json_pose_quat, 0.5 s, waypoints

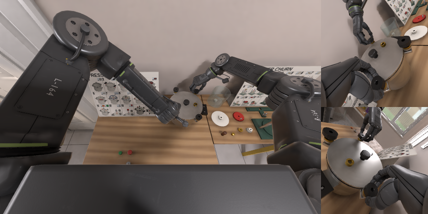R 562 -225 167, 0 0 -100, -17 99 0, 28, tips 12 20 104, 20 60 105, 5 61 105, -8 34 55, -18 33 49. L 394 -78 166, 0 0 -100, -90 44 0, 27, tips 13 -20 104, 19 -60 105, 5 -58 104, -8 -34 53, -17 -33 48. Base. Head 0 58. Camera 125 -1 678, 53 0 -85, 0 -100 0
{"right": {"position": [0.562, -0.225, 0.167], "rotation": [0.001, -0.083, 0.997, -0.002], "gripper": 0.028, "thumb": [0.012, 0.020, 0.104], "index": [0.020, 0.060, 0.105], "middle": [0.005, 0.061, 0.105], "ring": [-0.008, 0.034, 0.055], "little": [-0.018, 0.033, 0.049]}, "left": {"position": [0.394, -0.078, 0.166], "rotation": [0.002, 0.530, -0.848, -0.001], "gripper": 0.027, "thumb": [0.013, -0.020, 0.104], "index": [0.019, -0.060, 0.105], "middle": [0.005, -0.058, 0.104], "ring": [-0.008, -0.034, 0.053], "little": [-0.017, -0.033, 0.048]}, "base": [0.000, 0.000, 0.000], "head": [-0.001, 1.012]}

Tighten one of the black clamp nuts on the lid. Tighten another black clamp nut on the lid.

{"right": {"position": [0.560, -0.226, 0.167], "rotation": [-0.002, 0.427, 0.904, -0.004], "gripper": 0.010, "thumb": [0.014, 0.036, 0.100], "index": [0.019, 0.050, 0.103], "middle": [0.005, 0.053, 0.102], "ring": [-0.008, 0.033, 0.051], "little": [-0.017, 0.034, 0.046]}, "left": {"position": [0.395, -0.079, 0.168], "rotation": [0.000, 0.029, -1.000, 0.000], "gripper": 0.011, "thumb": [0.014, -0.036, 0.100], "index": [0.019, -0.051, 0.103], "middle": [0.005, -0.052, 0.103], "ring": [-0.008, -0.034, 0.050], "little": [-0.017, -0.033, 0.045]}}
